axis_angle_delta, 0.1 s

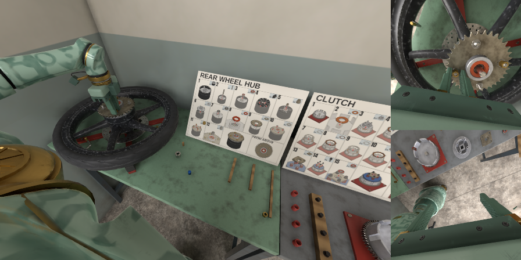R 313 -477 341, 1 1 -100, 1 -100 -1, 110. L 360 591 166, 0 0 -100, 86 51 0, 19. Base. Head 35 45. Camera 151 47 530, 58 41 -71, 57 -82 0

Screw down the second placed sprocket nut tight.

right position: 0.0 0.0 0.0
left position: -0.1 0.0 0.0; rotation: 0.00 0.00 1.00 29.6
head: -0.2 0.1
